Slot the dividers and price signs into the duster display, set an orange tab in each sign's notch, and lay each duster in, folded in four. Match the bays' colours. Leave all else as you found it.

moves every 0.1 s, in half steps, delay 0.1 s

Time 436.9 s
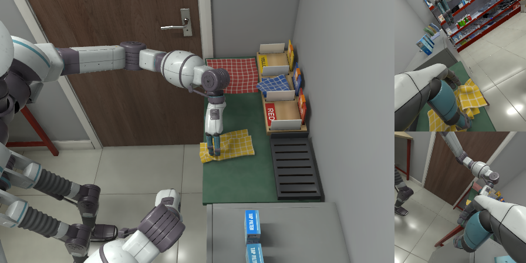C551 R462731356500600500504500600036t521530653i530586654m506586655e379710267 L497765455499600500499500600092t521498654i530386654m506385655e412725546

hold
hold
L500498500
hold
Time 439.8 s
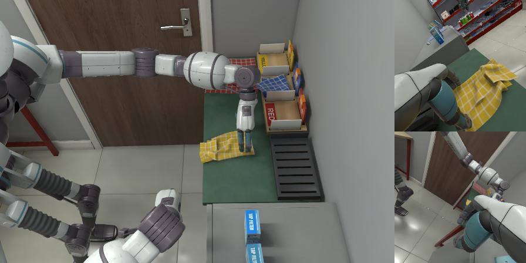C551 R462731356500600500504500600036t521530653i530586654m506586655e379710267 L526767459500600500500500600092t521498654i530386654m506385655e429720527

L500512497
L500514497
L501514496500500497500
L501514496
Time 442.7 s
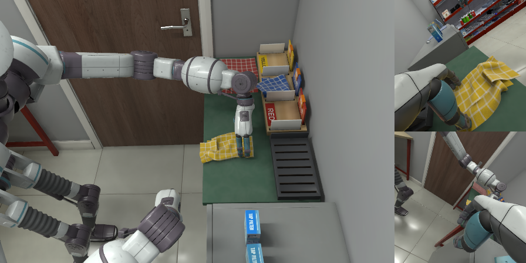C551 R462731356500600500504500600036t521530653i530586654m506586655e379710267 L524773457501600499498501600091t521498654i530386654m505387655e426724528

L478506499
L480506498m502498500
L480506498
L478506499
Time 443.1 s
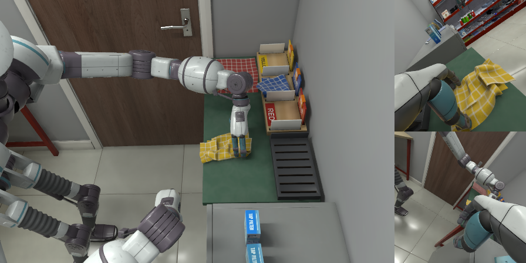C551 R462731356500600500504500600036t521530653i530586654m506586655e379710267 L520773457501600499498501600092t521498654i530386654m505385655e423726531

L478506499
L477506498
L477506498m502500500
L478506499503502502500
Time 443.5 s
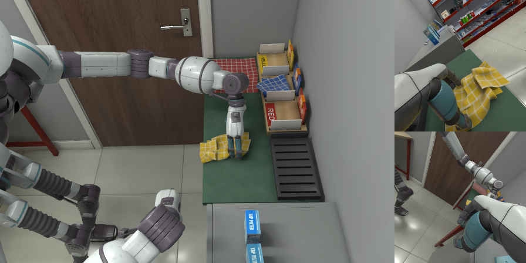C551 R462731356500600500504500600036t521530653i530586654m506586655e379710267 L516773457501600499498501600092t521498654i530386654m505384654e421727534

L478506499m502501501
L478506499
L478506499
L477506498m502501500
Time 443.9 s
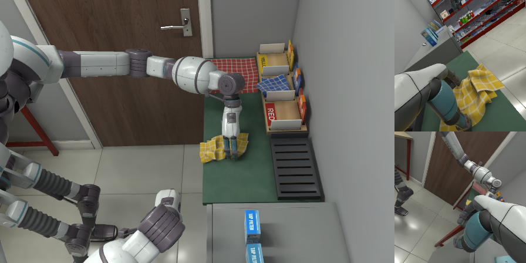C551 R462731356500600500504500600036t521530653i530586654m506586655e379710267 L512773456501600500498500600092t521498654i530386654m506385655e419728536

L477506498
L480506498m502501500
L483506500
L486506500
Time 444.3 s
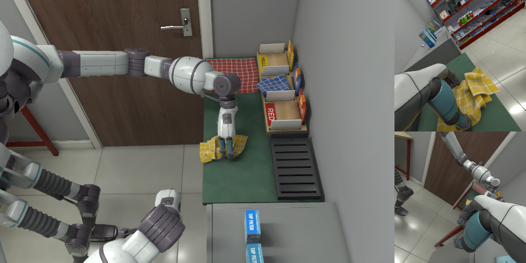C551 R462731356500600500504500600036t521530653i530586654m506586655e379710267 L508773456501600500498500600092t521498654i530386654m506386654e416729539

L487506501m501500501
L490506500
hold
hold
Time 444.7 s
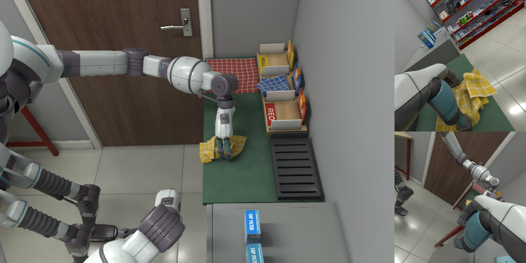C551 R462731356500600500504500600036t521530653i530586654m506586655e379710267 L506773455501600500498500600092t521498654i530386654m506386655e415729540

hold
L497498500500502500500
L497496500500502503500
L499488502498502503500
L500480500496502502500m499500499
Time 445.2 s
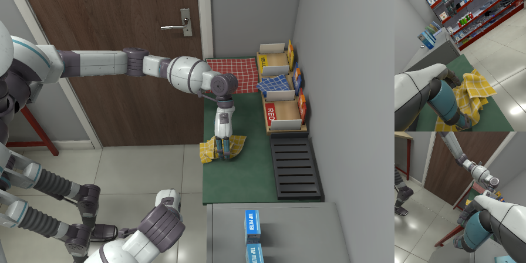C551 R462731357500600500504500600036t521530653i530586654m506586655e379710267 L506772456500600499498501600092t521498654i530386654m507386655e415729540

L497474500494502501500
L493472500492502501500
L488476499490500500500
L484482498489500502500
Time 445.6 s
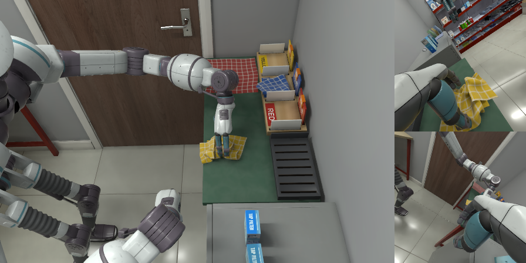C551 R462731356500600500504500600036t521530653i530586654m506586655e379710267 L505767455499600495500505600092t521498654i530386654m506386654e415728541

L478484497489502502500
L475486494487502501500
L473492493487502501500
L470496494487502501500
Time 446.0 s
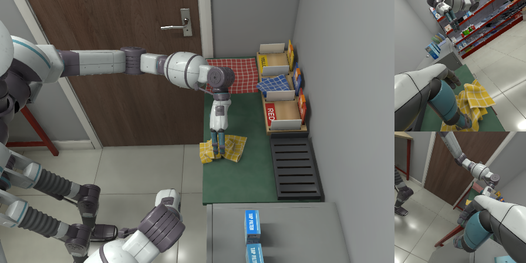C551 R462731356500600500504500600036t521530653i530586654m506586655e379710267 L501763454499599486500514599092t521498654i530386654m506386654e411730544

L472500495490500500500
L473504496490500500500
L475508497492500501500
L477512498494500501500
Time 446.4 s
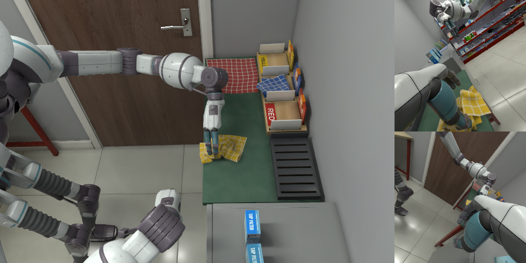C551 R462731356500600500504500600036t521530653i530586654m506586655e379710267 L495763453499598479501521598092t521498654i530386654m506386654e406733547

L484510498
L488508499497500500500
hold
hold
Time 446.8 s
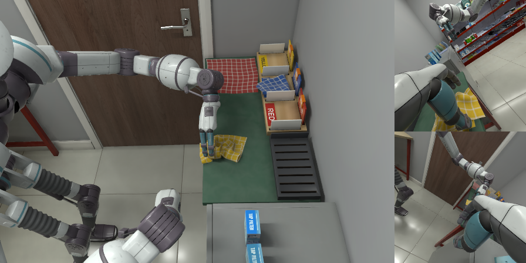C551 R462731356500600500504500600036t521530653i530586654m506586655e379710267 L491765452499597476501524597092t521498654i530386654m506386654e402735549

hold
L501502498
L501504498
L501506498
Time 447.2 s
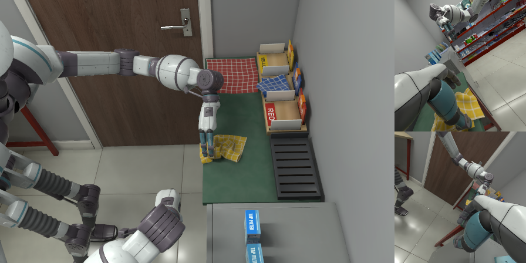C551 R462731356500600500504500600036t521530653i530586654m506586655e379710267 L491765452499597475501525597092t521498654i530386654m506386654e402735549

L503508500
L504510498498500499500e500498500
L502510497
L502510497
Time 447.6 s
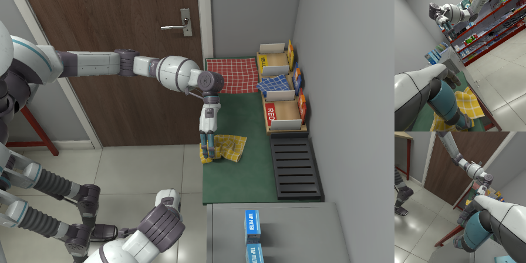C551 R462731356500600500504500600036t521530653i530586654m506586655e379710267 L491767451499597475501525597092t521498654i530386654m506386654e402736548

L502510497
L503506500
L501504498498500499500
L500504500
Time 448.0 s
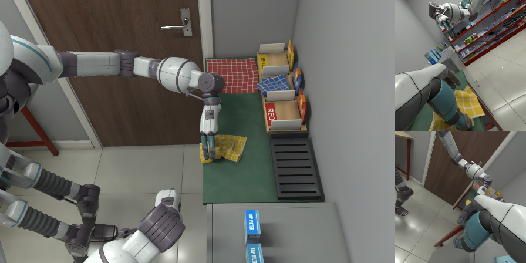C551 R462731356500600500504500600036t521530653i530586654m506586655e379710267 L492769451499597474501526597092t521498654i530386654m506386654e402736548

L500502500
hold
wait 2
L500502500
L500504500
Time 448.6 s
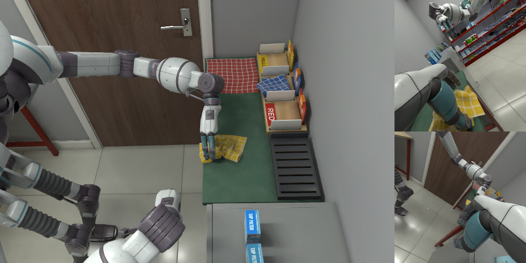C551 R462731356500600500504500600036t521530653i530586654m506586655e379710267 L492769451500597474501526597092t521498654i530386654m506386654e402737548

L498504499
L500504497
hold
Lt501500499
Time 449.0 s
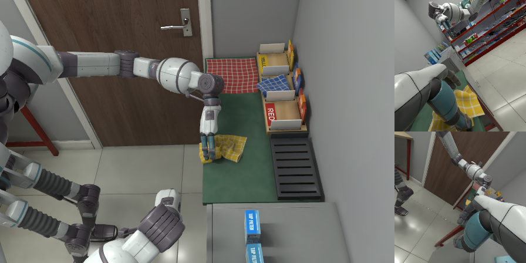C551 R462731356500600500504500600036t521530653i530586654m506586655e379710267 L492770451500597474501526597092t521499654i530386654m506386654e402737547

hold
L500502500
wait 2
L500502500t501499501
L497502500
L496504499
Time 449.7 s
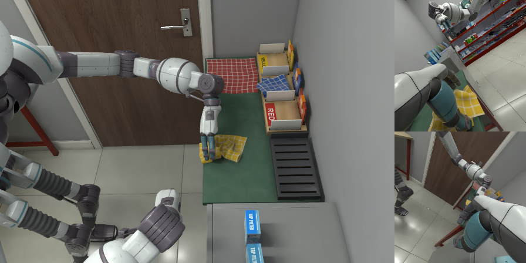C551 R462731356500600500504500600036t521530653i530586654m506586655e379710267 L492770451500597474501526597092t521499653i530386654m506386654e402737547

L493504500
L492504501
L490504500
L489504502t504500500
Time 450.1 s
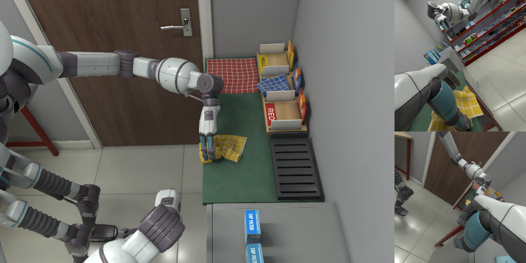C551 R462731356500600500504500600036t521530653i530586654m506586655e379710267 L491770451500597474501526597091t519498653i530386654m506386654e401737548

L487502501
L487502501t505500500
L490502500
L490504500t504501500
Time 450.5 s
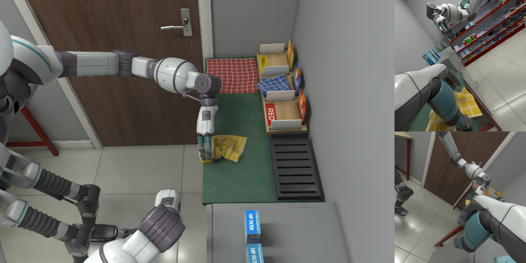C551 R462731356500600500504500600036t521530653i530586654m506586655e379710267 L488770451500597475501525597091t521497653i530386654m506386654e400737549

L490502500
L490502500499498502500
L490504500
L492502501
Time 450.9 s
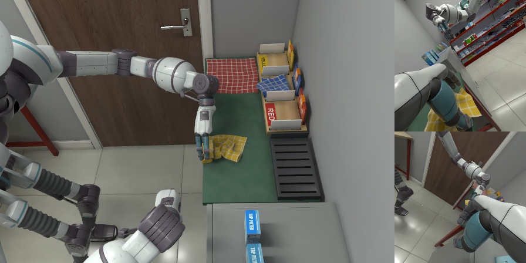C551 R462731356500600500504500600036t521530653i530586654m506586655e379710267 L486770451500597474501526597091t523498653i530386654m506386654e398737550

L494502501t501501500
L497502500
hold
Lt501501501
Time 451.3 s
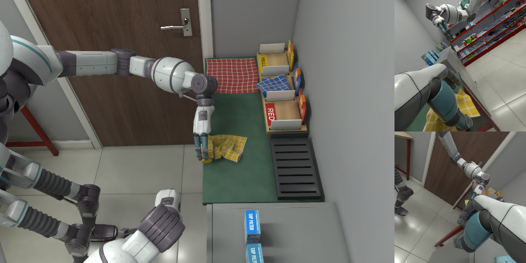C551 R462731356500600500504500600036t521530653i530586654m506586655e379710267 L485770451500597474501526597091t522498653i530386654m506386654e398737551

Lt501502501
hold
L500500500
L500498500
L500492503t501502499
L500486503
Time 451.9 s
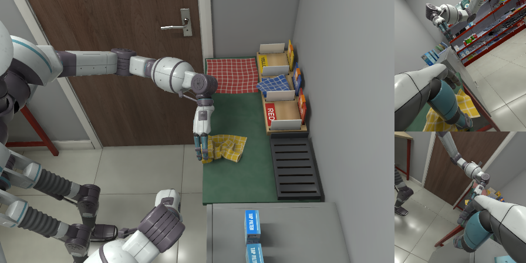C551 R462731356500600500504500600036t521530653i530586654m506586655e379710267 L485770451499597474500526597092t522499654i530386654m506386654e398737551

L502482501t499500499
L504482501t499499500
L509482501503500500500
L513484502
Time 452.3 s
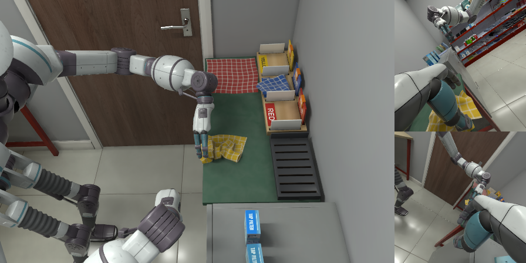C551 R462731356500600500504500600036t521530653i530586654m506586655e379710267 L485766451500597474500526597093t522499653i530386654m506386654e398736552

L517488500506500499500
L520490499507500500500
L520490499507500500500
L518494498506500499500
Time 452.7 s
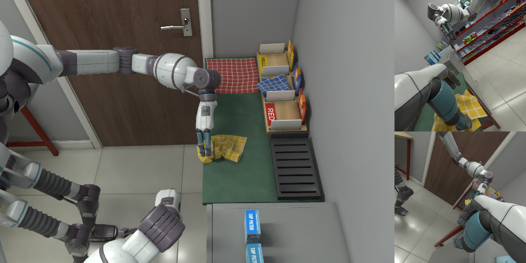C551 R462731357500600500504500600036t521530653i530586654m506586655e379710267 L489763452500597478500522597092t522499653i530386654m506386654e402734550

L516496499506500499500
L511498498
L507496500503500500500
hold
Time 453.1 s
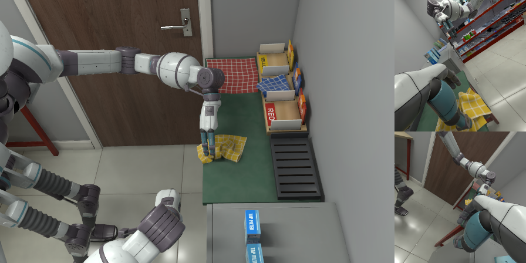C551 R462731356500600500504500600036t521530653i530586654m506586655e379710267 L492762452500598481501519598092t522499653i530386654m506386654e405733548

hold
hold
L498502499
L497504500497500500500
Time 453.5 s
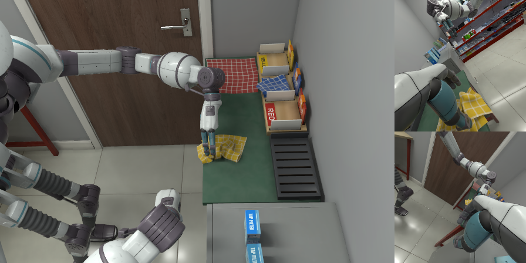C551 R462731356500600500504500600036t521530653i530586654m506586655e379710267 L493762452500598482501518598092t522499653i530386654m506386654e406732548

L494508501
L492508501496500499500
L490510500494500501500
L490512500494500501500
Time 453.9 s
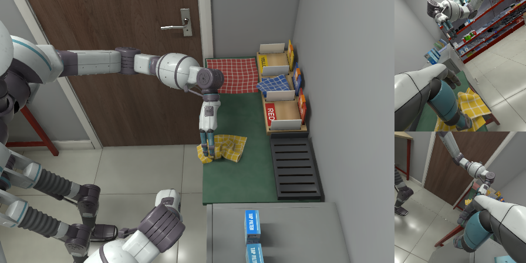C551 R462731356500600500504500600036t521530653i530586654m506586655e379710267 L491763452500598479501521598092t522499653i530386654m506386654e404733548

L490514500494500501500
L490512500493500500500
L493512500
L497514500497500500500
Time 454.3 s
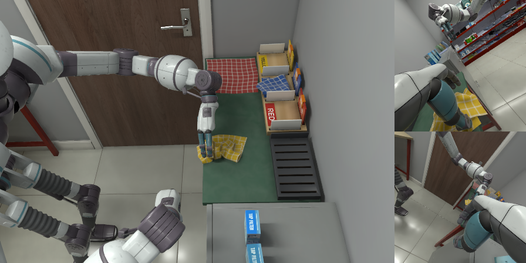C551 R462731356500600500504500600036t521530653i530586654m506586655e379710267 L489766452500597475500525597092t522499653i530386654m506386654e401736549

L503512500
L503512500
L503508500
L503506500
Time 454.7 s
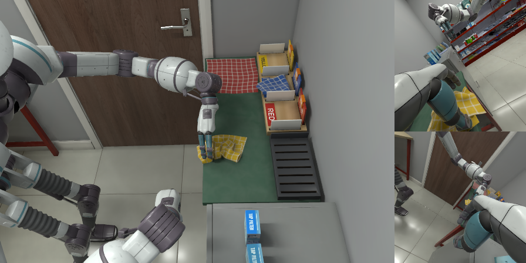C551 R462731356500600500504500600036t521530653i530586654m506586655e379710267 L489769452500597474500526597092t522499653i530386654m506386654e400737549

hold
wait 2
L500502500
hold
L500504500
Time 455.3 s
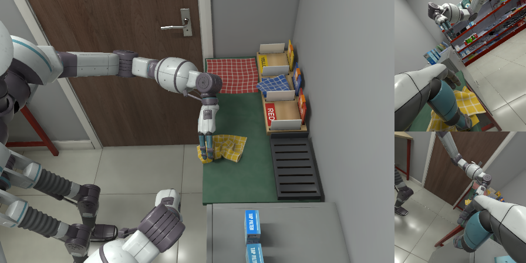C551 R462731356500600500504500600036t521530653i530586654m506586655e379710267 L490769452500597474500526597092t522499653i530386654m506386654e400737549

L500504500
L500504500
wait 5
L498504499t499500499
L493504500
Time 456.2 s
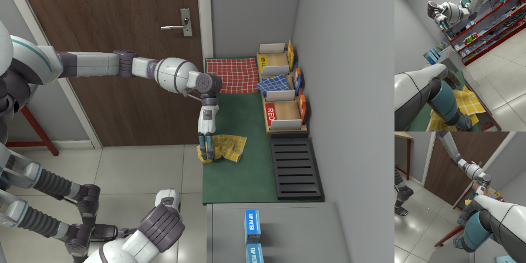C551 R462731356500600500504500600036t521530653i530586654m506586655e379710267 L490770452500597475500525597092t522498653i530386654m506386654e400737548

L490504500
L488502499t501499500
L488502499
L487504501t503500501
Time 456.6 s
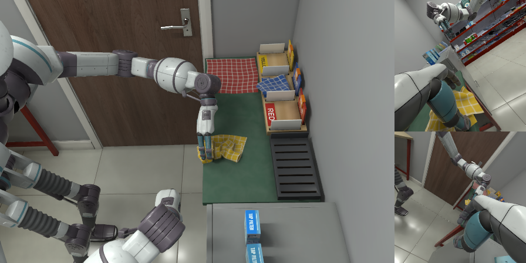C551 R462731356500600500504500600036t521530653i530586654m506586655e379710267 L488770452500597475501525597092t519498652i530386654m506386654e399738549

L487504501t503500501
L488504499t504500501
L491504499
Lt505501500
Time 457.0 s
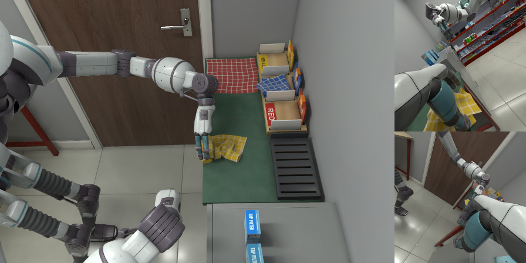C551 R462731356500600500504500600036t521530653i530586654m506586655e379710267 L486770452500597475501525597091t519498653i530386654m506386654e398738551

hold
Lt505501500
hold
hold
L497504500
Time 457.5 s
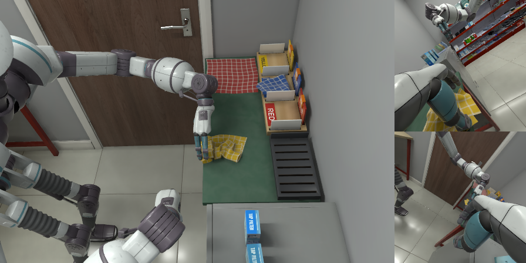C551 R462731356500600500504500600036t521530653i530586654m506586655e379710267 L485770452500597475501525597091t522498653i530386654m506386654e397738551

L497506500
L496508499
L496508499t503501501
L496510499
L494510501497498500500
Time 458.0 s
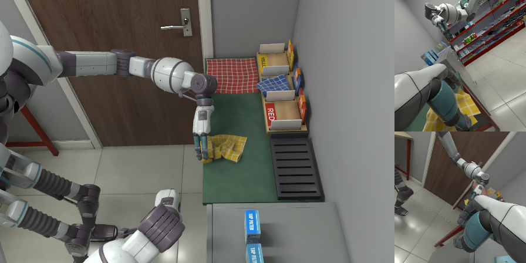C551 R462731356500600500504500600036t521530653i530586654m506586655e379710267 L485770452500597475501525597091t521498653i530386654m506386654e397738551

L493512500t504502500
Lt505502500
L493514500t507502500
hold
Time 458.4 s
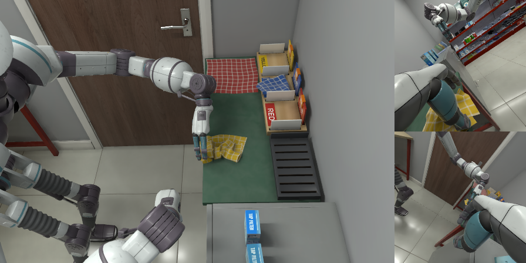C551 R462731356500600500504500600036t521530653i530586654m506586655e379710267 L484770452501597476501524597091t519498654i530386654m506386654e396738552

L493514500t509502500
L493514500
L492516501t510502500
hold
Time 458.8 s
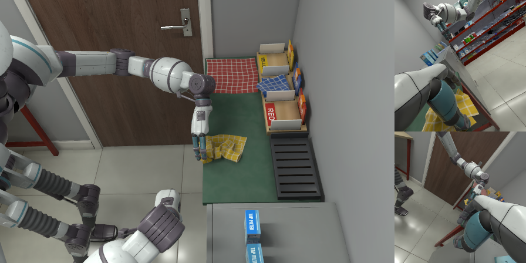C551 R462731356500600500504500600036t521530653i530586654m506586655e379710267 L484770452501597476501524597091t518498653i530386654m506386654e396738552

Lt511503500
L494514498t512503500
hold
L496514499t512503500
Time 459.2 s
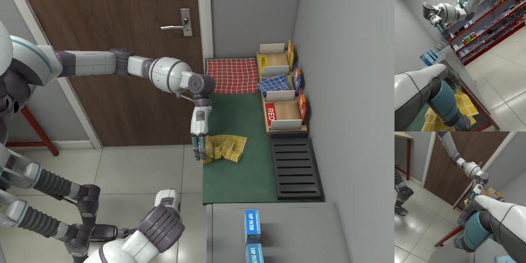C551 R462731356500600500504500600036t521530653i530586654m506586655e379710267 L483770452501597476501524597091t519498653i530386654m506386654e396738552

Lt498500500
Lt493499500
Lt492498500
hold
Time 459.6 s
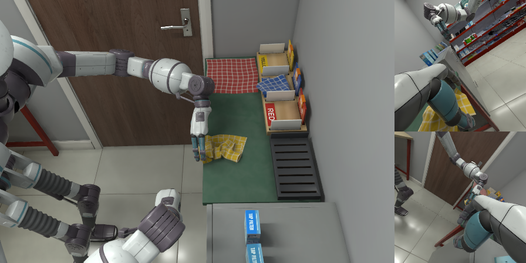C551 R462731357500600500504500600036t521530653i530586654m506586655e379710267 L482772452500597474500526597093t526500653i530386654m506386654e395739552

hold
hold
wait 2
L500496500
L499490502
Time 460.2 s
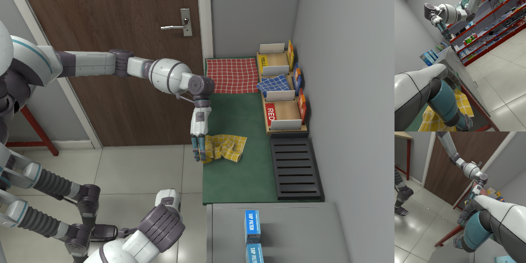C551 R462731356500600500504500600036t521530653i530586654m506586655e379710267 L482772452500597474500526597092t522499653i530386654m506386654e394739552

L499482502499500502500
L497478500
L498476496497500500500
L500478490497500500500
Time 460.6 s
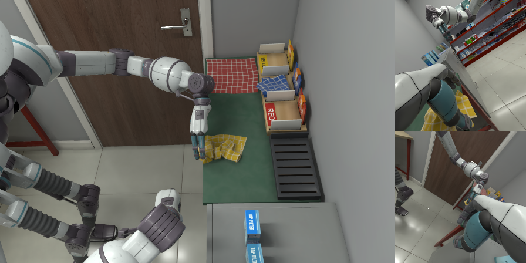C551 R462731356500600500504500600036t521530653i530586654m506586655e379710267 L482769452499596474500526596092t522499653i530386654m506386654e395738553

L501482481
L502486472
L503490468
L504492466
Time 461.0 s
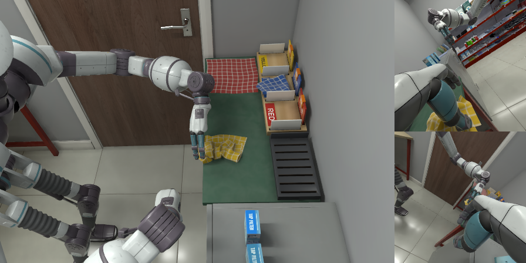C551 R462731357500600500504500600036t521530653i530586654m506586655e379710267 L482765448499596472500528596092t522499653i530386654m506386654e397738551

L504492466
L504492466
L504492466
L504496466
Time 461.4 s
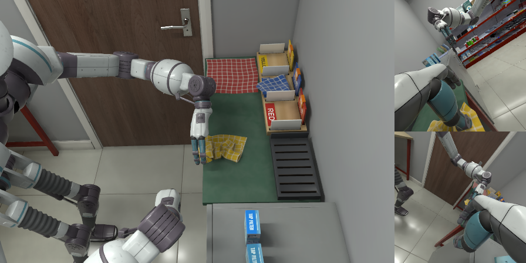C551 R462731356500600500504500600036t521530653i530586654m506586655e379710267 L483763441499596473500527596092t522499653i530386654m506386654e401739547

L506500467
L508502469
L509506467
L508510469e516502482
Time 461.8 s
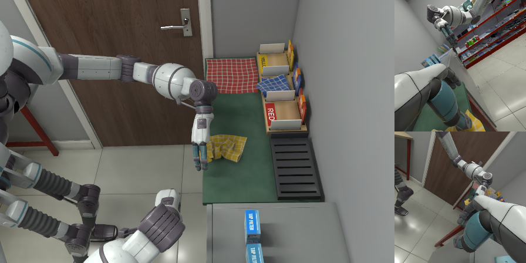C551 R462731356500600500504500600036t521530653i530586654m506586655e379710267 L484762433499596473500527596092t522499653i530386654m506386654e404740542

L508510471
L507506476
L506504482
L504504488
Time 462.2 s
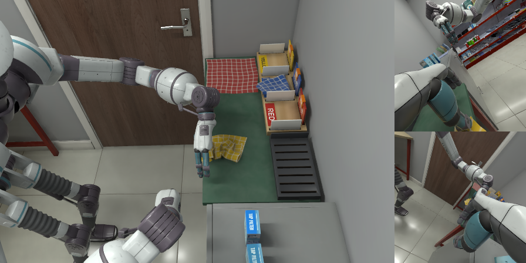C551 R462731356500600500504500600036t521530653i530586654m506586655e379710267 L486764427499596473500527596092t522499653i530386654m506386654e407741538

L503502492
hold
hold
hold
